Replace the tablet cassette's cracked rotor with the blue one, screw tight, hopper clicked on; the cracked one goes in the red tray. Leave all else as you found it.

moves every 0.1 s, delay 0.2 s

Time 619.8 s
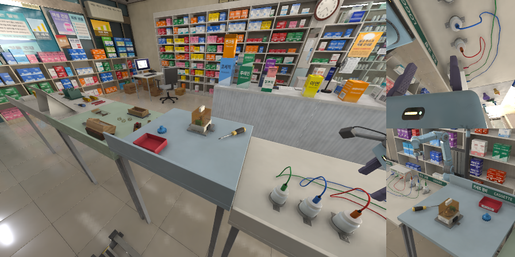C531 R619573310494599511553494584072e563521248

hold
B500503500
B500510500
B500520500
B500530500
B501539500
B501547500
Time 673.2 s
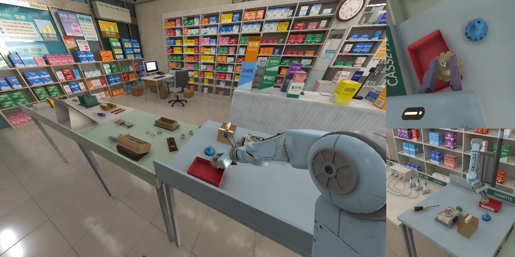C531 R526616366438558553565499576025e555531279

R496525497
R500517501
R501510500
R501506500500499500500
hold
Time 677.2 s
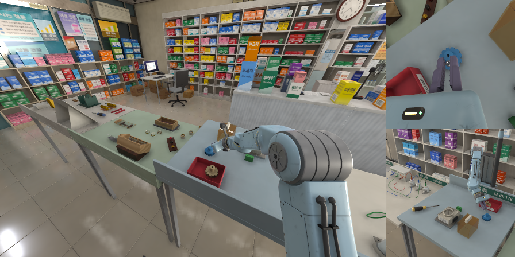C531 R531617399451557566581500559010e553542297

hold
hold
hold
R496501503
R493501506
R490502509
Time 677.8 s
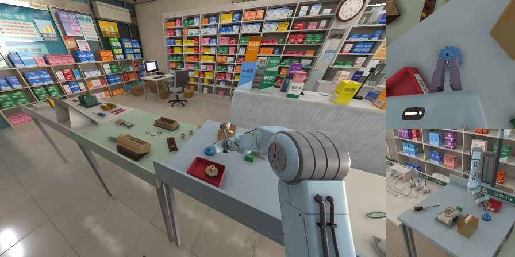C531 R530618399451557566581500559010e553543298

R489502510
R491504507
R495504504
R499503501
R500502500
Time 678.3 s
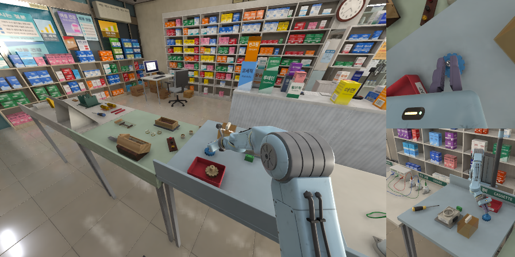C531 R526619403451557566581500559010e551545301

hold
R500501500
hold
hold
R500504500
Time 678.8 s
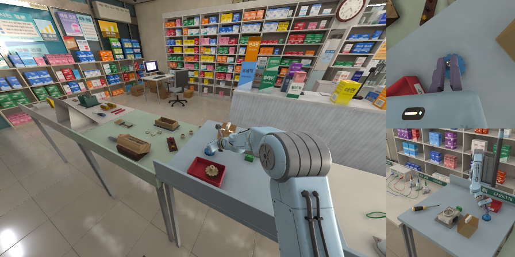C531 R526620403451557566581500559010e551546301

R500508500
R500507500
hold
hold
hold
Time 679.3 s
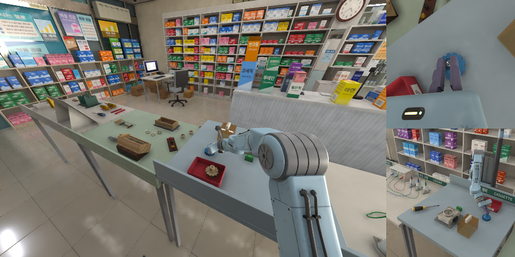C531 R526623403451557566581500559010e551547302

R500500500500500500514
hold
hold
hold
R502500501500500500511
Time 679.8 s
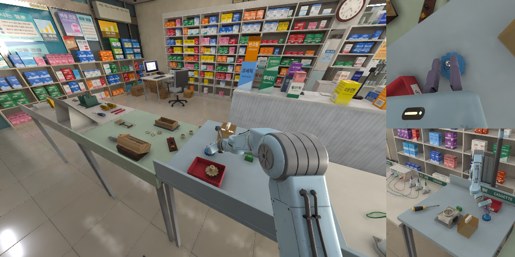C531 R526623403451557566581500559025e551547302

R505499503
R506499504499500499500
R505501504
R502504502500500500500
R501508501
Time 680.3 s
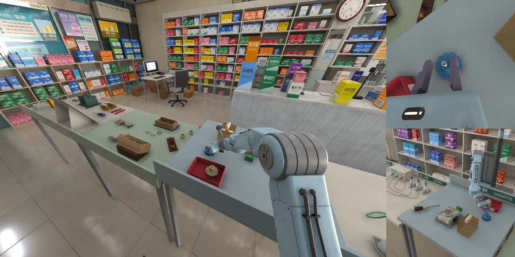C531 R528623404452558566581500559035e551547303

R499509499
R498508499
R498506499500500500492
R499503499
R499500499
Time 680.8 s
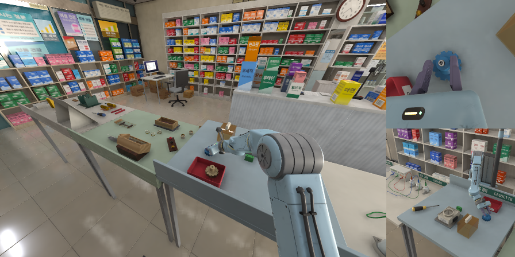C531 R528626404452557566581500559034e552549304

R499499499
hold
hold
R500500500500500500472
hold
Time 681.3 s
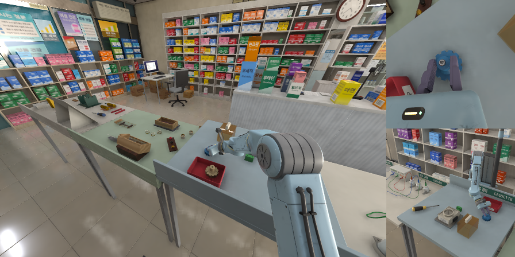C531 R527627404452557566581500559027e551549304

hold
hold
hold
hold
hold
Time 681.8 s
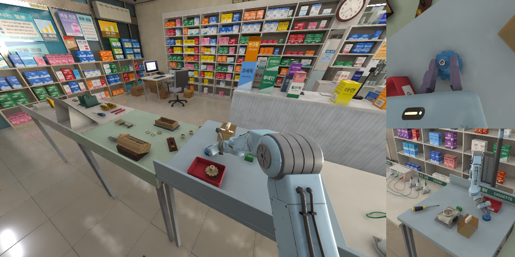C531 R527627404452557566581500559024e552549304

hold
R500495500
R502488500
R513478502500502500500
R527470504500503500500
R539468506500504500500
R546471508499505500500
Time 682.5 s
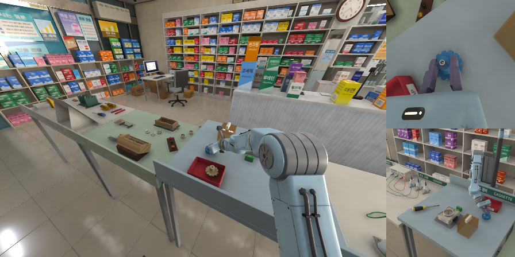C531 R531620404453557567582500558024e553545301

R549475509500505500500
R552478509500504500500
R552482509500504500500
R552486509500505500500
R553488509500505500500
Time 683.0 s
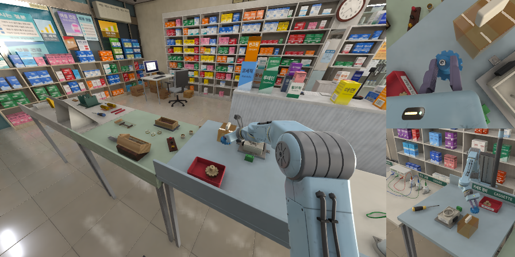C531 R557605409458558570586500551024e562545300

R555490509500505500500
R555494509501505500500
R553497509501504500500
R546502508500504500500
R536506507500503500500
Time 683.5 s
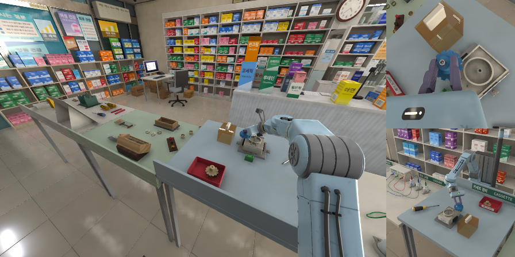C531 R590600414465558574591500542024e574551304

R519507504501502500500
R506507501
R500506500
R499505500
R500504500
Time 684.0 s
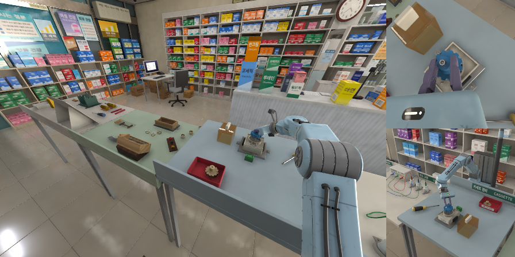C531 R600604415468557575592500539024e579555306

R500504500
R500505500
R500504499
hold
R500500500
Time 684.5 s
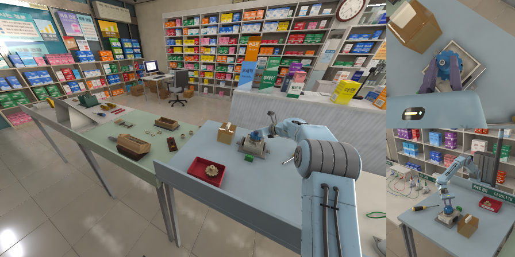C531 R600606415468557575592500539024e579556307

hold
hold
R500503500
R500507500
R500511500
R500512500
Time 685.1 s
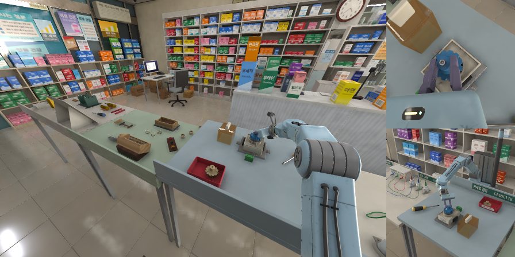C531 R600608415468557575592500539024e579556307

R500512500
R500510500
R500508500
R500505500
R500503500
